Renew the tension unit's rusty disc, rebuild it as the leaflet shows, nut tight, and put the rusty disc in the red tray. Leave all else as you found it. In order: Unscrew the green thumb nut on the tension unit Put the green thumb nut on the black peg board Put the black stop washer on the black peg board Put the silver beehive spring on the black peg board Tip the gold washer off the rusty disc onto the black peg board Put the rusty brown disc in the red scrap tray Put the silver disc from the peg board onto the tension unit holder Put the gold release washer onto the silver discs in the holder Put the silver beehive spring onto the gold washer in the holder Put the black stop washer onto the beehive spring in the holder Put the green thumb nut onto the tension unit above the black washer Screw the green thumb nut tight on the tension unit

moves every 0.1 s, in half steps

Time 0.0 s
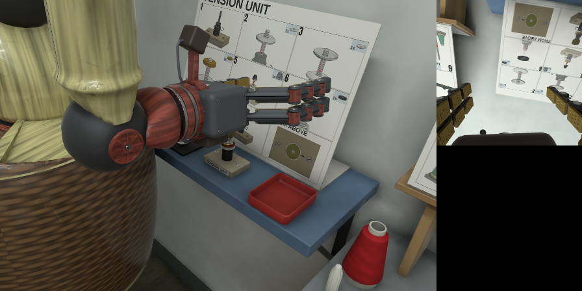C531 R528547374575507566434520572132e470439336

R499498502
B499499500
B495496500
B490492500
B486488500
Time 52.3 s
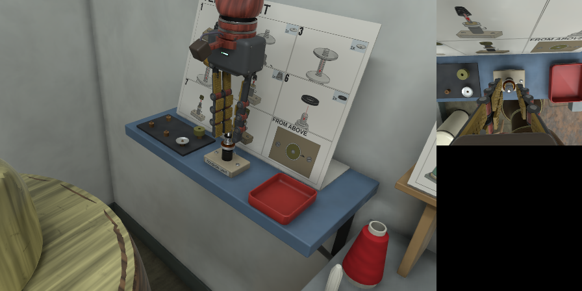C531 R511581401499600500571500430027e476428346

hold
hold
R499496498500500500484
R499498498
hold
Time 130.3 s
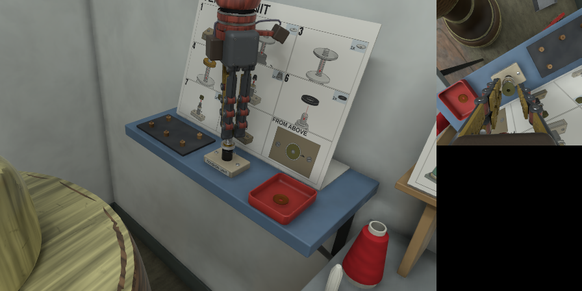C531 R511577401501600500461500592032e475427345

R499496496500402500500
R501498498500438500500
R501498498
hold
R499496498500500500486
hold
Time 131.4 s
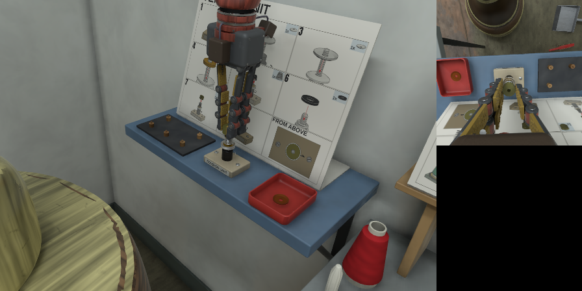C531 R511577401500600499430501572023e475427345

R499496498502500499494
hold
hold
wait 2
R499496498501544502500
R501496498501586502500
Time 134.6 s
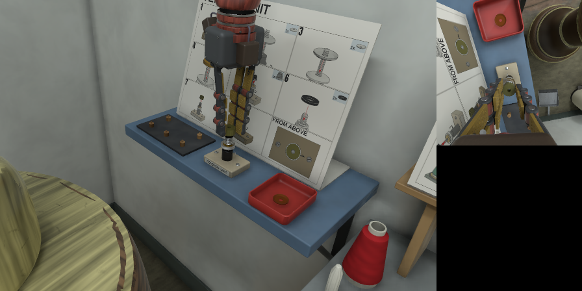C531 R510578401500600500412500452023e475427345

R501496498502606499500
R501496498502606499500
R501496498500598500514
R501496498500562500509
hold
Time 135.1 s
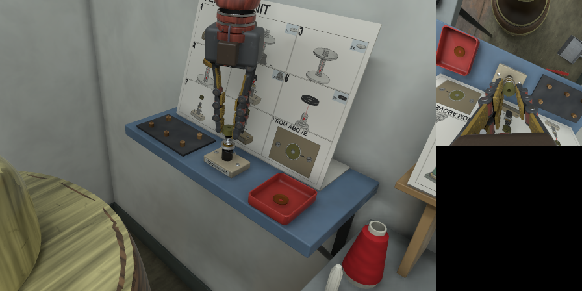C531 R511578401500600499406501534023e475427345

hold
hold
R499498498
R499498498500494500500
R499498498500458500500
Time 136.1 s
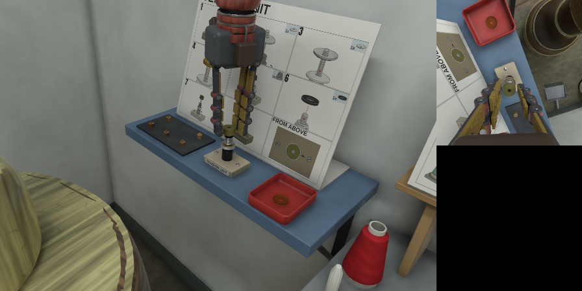C531 R511578401500600500414500449032e475427345

R501498498500396500500
R501498496500396500500
R501496496500394500500
R499496498500394500500
R499496498500396500500
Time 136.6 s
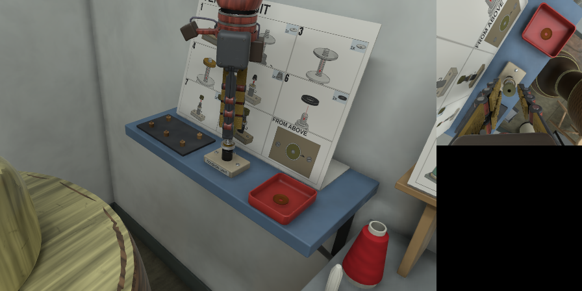C531 R511578401500600500484500401032e475427345

R501498498499396498500
R501498498501396498500
R501498498500394500500
R501496498500394500500
R501496498500396500500
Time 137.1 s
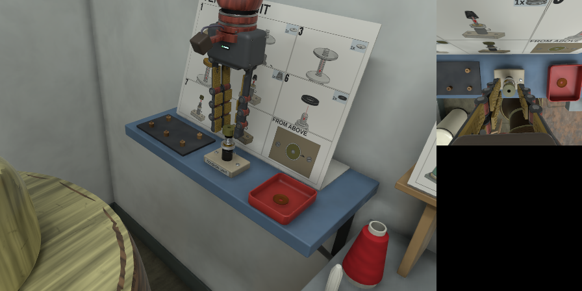C531 R511578401500600500573500432032e475427345

R499496498499396498500
R499498498499396498500
R499498498500394500500
R499498498500394500500
R501496498499396498500
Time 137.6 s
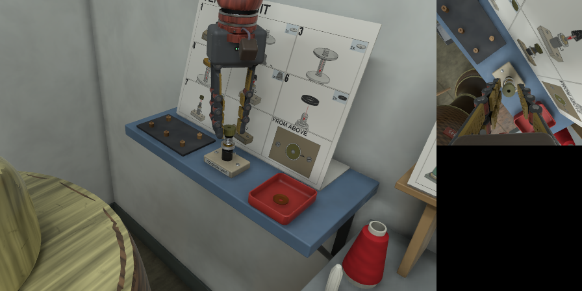C531 R511578401499600500595501531032e475427345

R499496498499396498500
R499496498500396500500
R499498498500396500500
R501498498500396500500
R499498498500394500500
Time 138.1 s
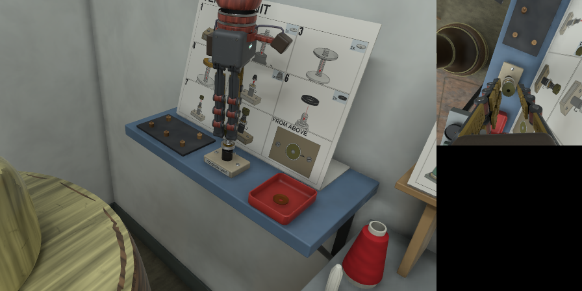C531 R511578401500600499528501596032e475427345

R499496498500394500500
R499496496501396498500
R499496496501396498500
R499498496500402500500
R499498498500438500500
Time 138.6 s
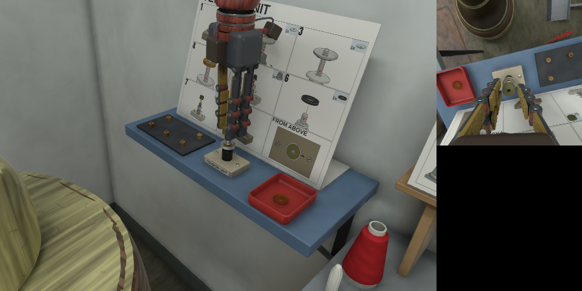C531 R511578401500600500438500578032e475427345

R501498498500478500500
hold
R499496498500500500486
R499496498
hold
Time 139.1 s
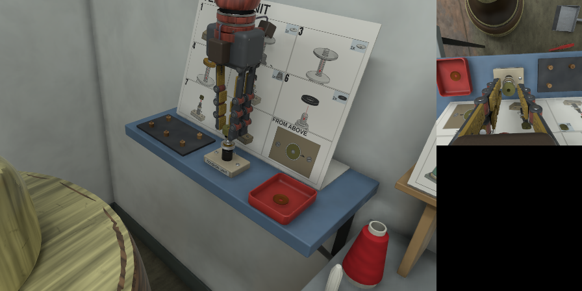C531 R511578401500600500430501571032e475427345

hold
hold
hold
hold
hold
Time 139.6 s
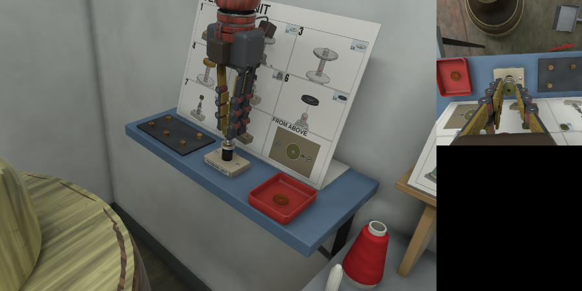C531 R511578401500600500430501571023e475427345

hold
R499496498500500500494
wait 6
R499496498500544500500
R499496498501588502500
R499496498502604501500
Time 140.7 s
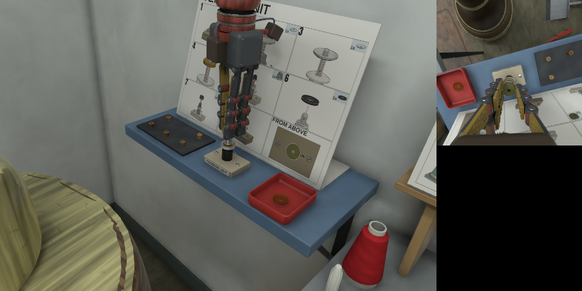C531 R511578401501600499447501585023e475427345

R499496498502604501500
R500496500500604500500
R500496500501606502500
R500496500502606501500
R500496500502604501500
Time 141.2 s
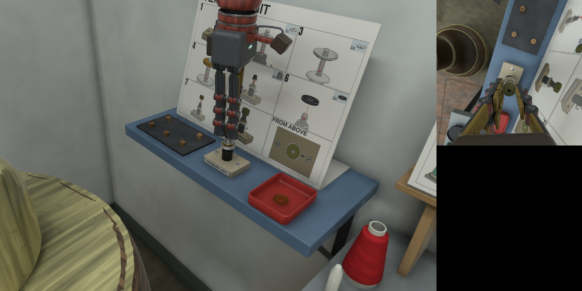C531 R511578401500600499549501587023e475427345

R500496500500604500500
R500496500500606500500
R500496500502606501500
R502496499502606501500
R502496499502604501500
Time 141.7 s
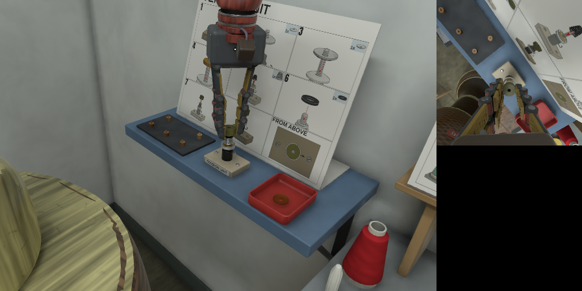C531 R511578401500600499600500508023e475427345

R502496499502604501500
R502496499502606501500
R502496499502606501500
R502496499502604499500
R502496499502604499500
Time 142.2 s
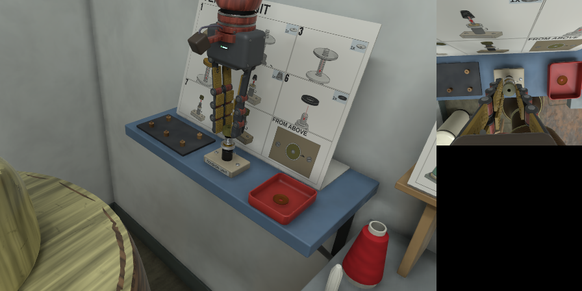C531 R511578401500600499563500423023e475427345

R502496499502606501500
R502496499502606501500
R502496499502606499500
R502496499502604499500
R501496498502604499500
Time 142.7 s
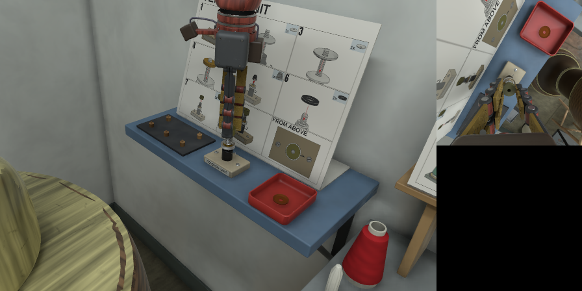C531 R510578401500600500481499402023e475427345

R501496498502606499500
R501496498502606499500
R501496498502604499500
R501496498502604499500
R501496498502606499500
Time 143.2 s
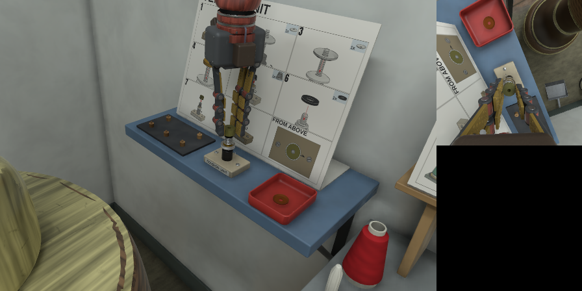C531 R510578401500600500405500470023e475427345

R501496498500606500500
R501496498500598500515
R501496498500562500509
hold
hold
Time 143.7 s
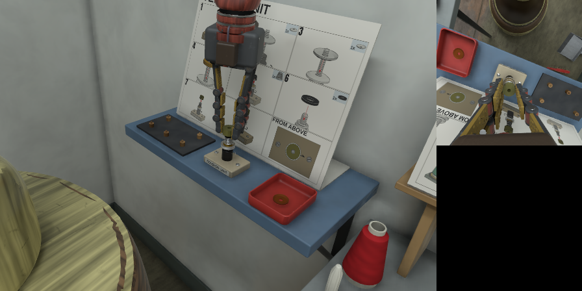C531 R511578401500600499407501536024e475427345

hold
R499498498
R499498498502492499500
R499498496502458499500
R499496496500418500500
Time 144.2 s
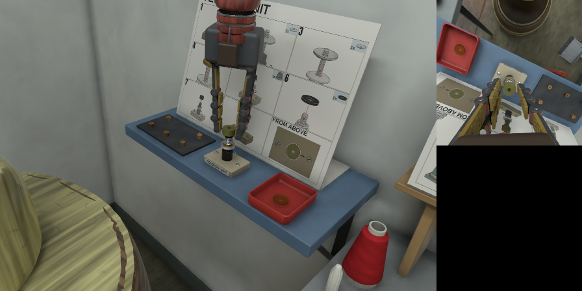C531 R511578401501600500403501523032e475427345

R499496496498398501500
R501498498500396500500
R501498498500396500500
R501498496500394500500
R499496496499394498500
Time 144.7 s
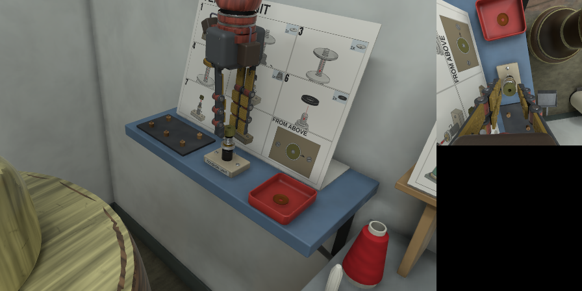C531 R511578401500600500425500433032e475427345

R501496498499396498500
R501496498500396500500
R501498498500396500500
R501498498500394500500
R501496498500394500500
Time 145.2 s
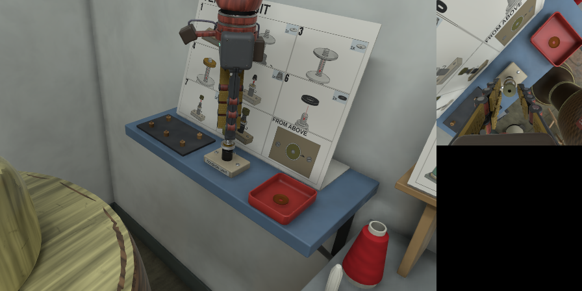C531 R511578401500600500513500401032e475427345

R501496498500396500500
R499498498499396498500
R499498498499396498500
R499496498500394500500
R501496498500394500500
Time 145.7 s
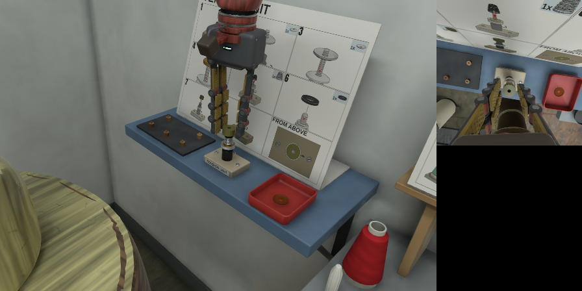C531 R511578401500600500585500447032e475427345

R501498498500396500500
R501498498499396498500
R499496498499396498500
R499496498500396500500
R499496498500394500500
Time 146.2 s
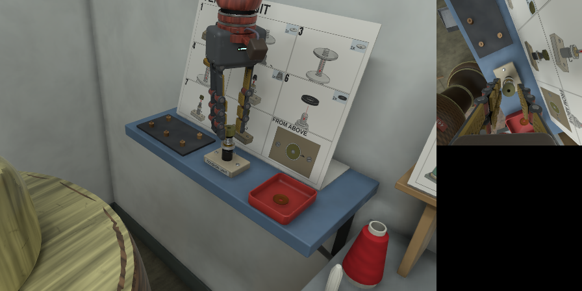C531 R511578401500600499592500540032e475427345

R499498498500394500500
R499498498500396500500
R499498498500396500500
R499496498502396499500
R499496496502394499500
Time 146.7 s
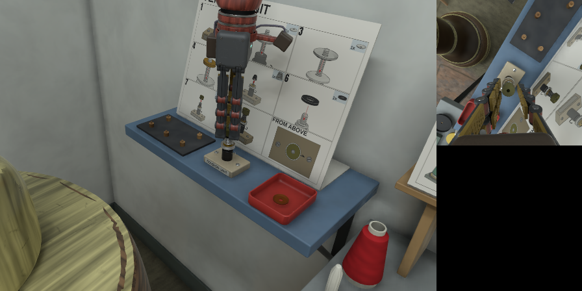C531 R511578401500600499509501600032e475427345

R501496496499394498500
R501498498499396498500
R499498498500404500500
R499496498500438500500
hold
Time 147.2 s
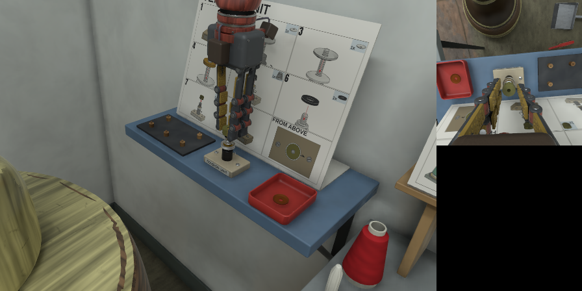C531 R511578401500600499433501574032e475427345

hold
R499498496500500500486
hold
hold
hold
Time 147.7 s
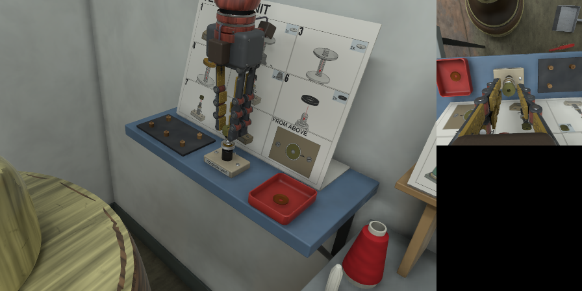C531 R511578401500600499430501571032e475427345

hold
hold
hold
hold
hold
hold
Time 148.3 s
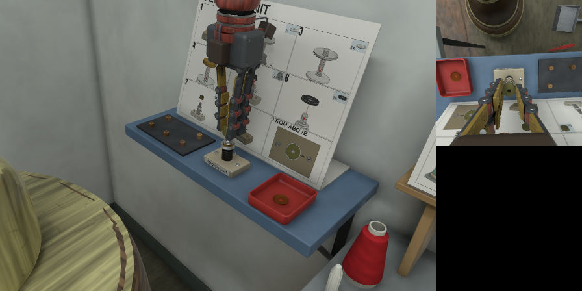C531 R511578401500600499430501571023e475427345

R502496499502544499500
R502496499502586499500
R502496499502604501500
R502496499502606501500
R502496499502606501500
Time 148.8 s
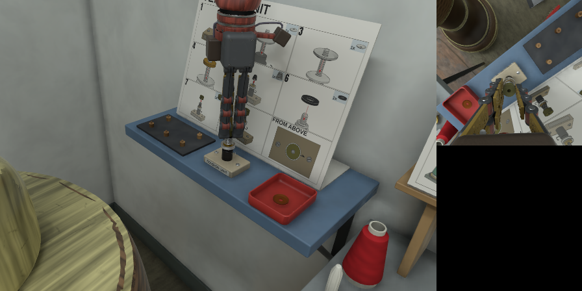C531 R511578401500600499493501600023e475427345

R502496499502604499500
R502496499502604499500
R502496499502606501500
R502496499502606501500
R501496498502606501500
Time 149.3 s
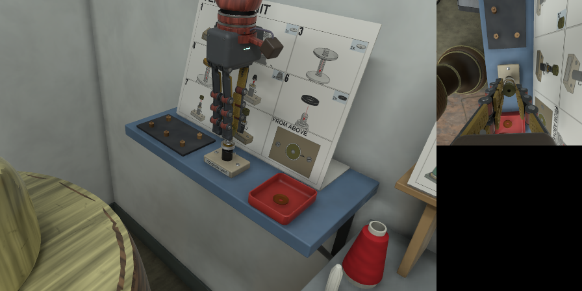C531 R511578401500600499578500562023e475427345

R501496498500606500500
R501496498500606500500
R501496498501604502500
R501496498502604501500
R501496498502606501500
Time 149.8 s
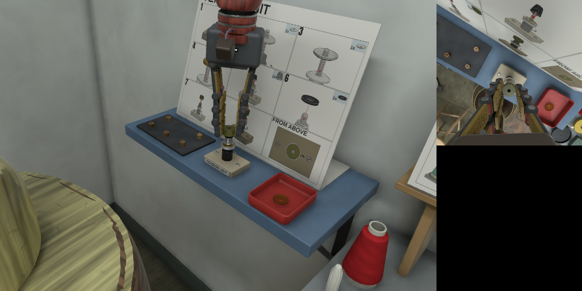C531 R511578401500600499596500470023e475427345

R501496498502606501500
R501496498502604501500
R501496498501604502500
R501496498501606502500
R499496498502606499500
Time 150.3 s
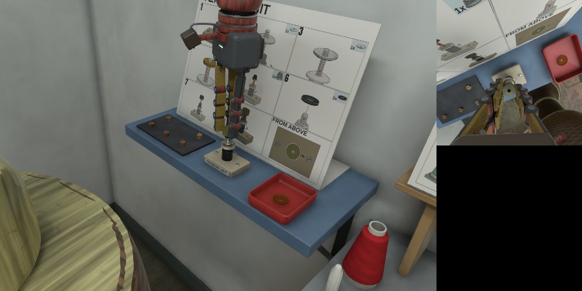C531 R511578401499600499529500404023e475427345

R499496498502604499500
R499496498502604501500
R499496498502606501500
R499496498502606499500
R500496500502604499500
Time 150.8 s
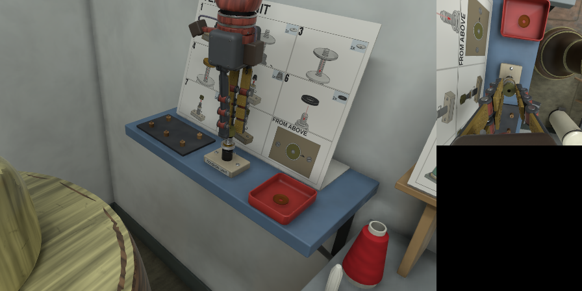C531 R511578401500600500445500417023e475427345

R500496500502604499500
R500496500502606499500
R500496500502606501500
R500496500502604501500
R500496500502598499515
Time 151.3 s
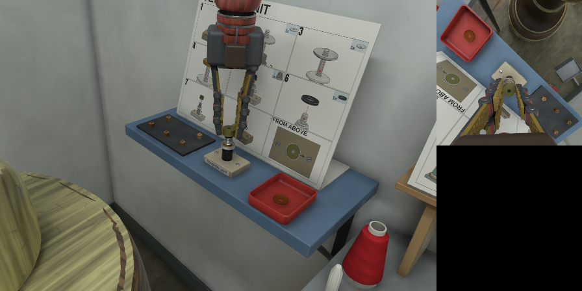C531 R511578401500600500400500509023e475427345

R500496500500562500509
hold
hold
R499498496
hold
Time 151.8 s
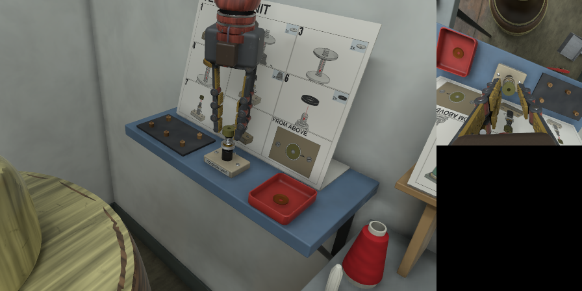C531 R511578401500600500406501535032e475427345

R501498496500494500500
R501498496500456500500
R501498498500416500500
R499496498500398500500
R499496496500394500500
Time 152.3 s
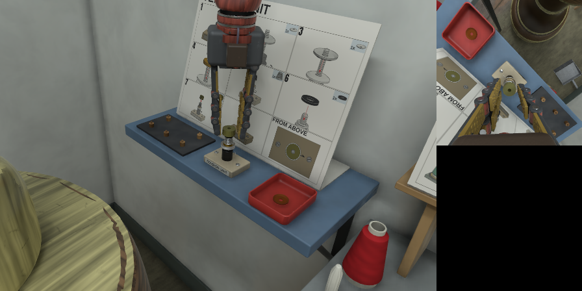C531 R511578401500600500401500485032e475427345

R499496496500394500500
R501498496500394500500
R501498498500392500500
R501498498500392500500
R501496498502394499500
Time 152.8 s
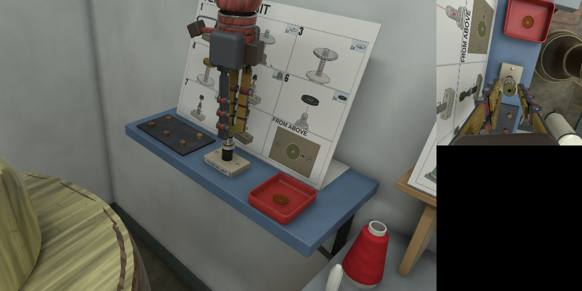C531 R511578401500600500459500409032e475427345

R501496498502394499500
R501496496499394498500
R501498498499394498500
R499498498499394498500
R501496498500394500500
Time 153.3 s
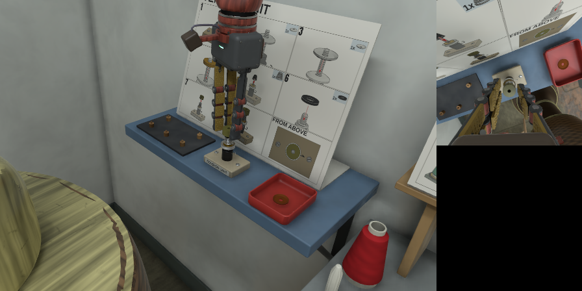C531 R511578401500600500553500415032e475427345

R501496498500392500500
R501496498499392498500
R499498498499394498500
R500496500500394500500
R500496500500394500500
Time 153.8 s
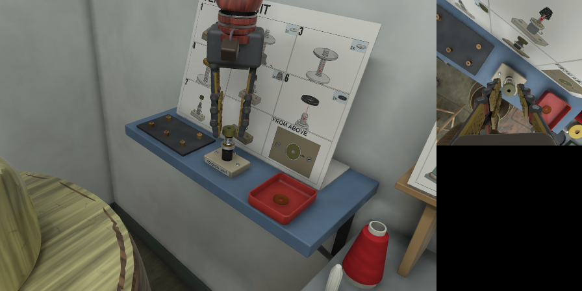C531 R511578401499600500600501498032e475428345

R501496498499394498500
R499498496499394498500
R499498498500394500500
R499498498500394500500
R499496498500394500500
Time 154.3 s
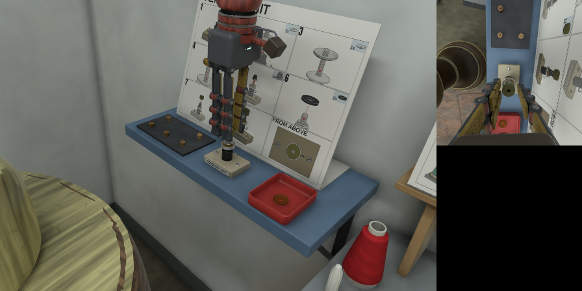C531 R511578401500600499557501582032e475428345

R499496498500394500500
R499496498502394499500
R499498498501392498500
R501498496499400498500
R501496498500438500500
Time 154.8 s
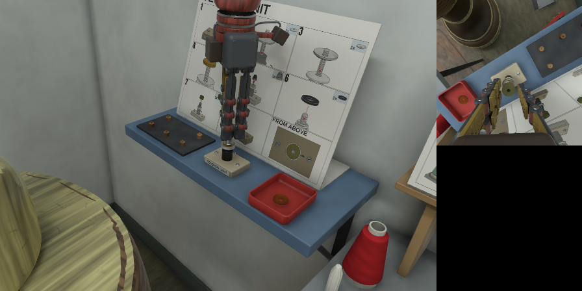C531 R511578401501600500464501593032e475428345

R499496498500478500500
hold
R499498498500500500468
hold
R501496498
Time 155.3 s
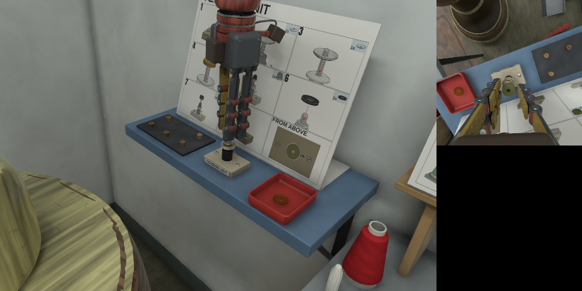C531 R511578401500600499455501589032e475428345

hold
hold
hold
hold
hold
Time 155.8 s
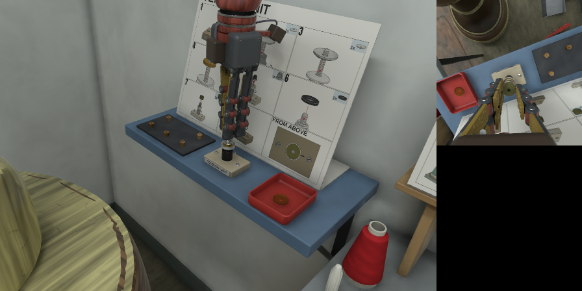C531 R511578401500600499455501589023e475428345

hold
hold
R499496498500542500500
R499498498500586500500
R499498498502604501500
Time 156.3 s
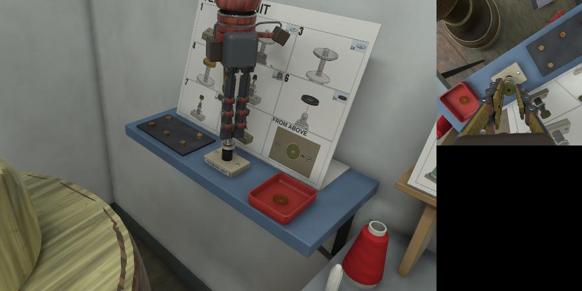C531 R511578401500600499484501599023e475428345

R499496498502604501500
R499496498502604501500
R500496500502604501500
R500496500502604501500
R500496500502604501500
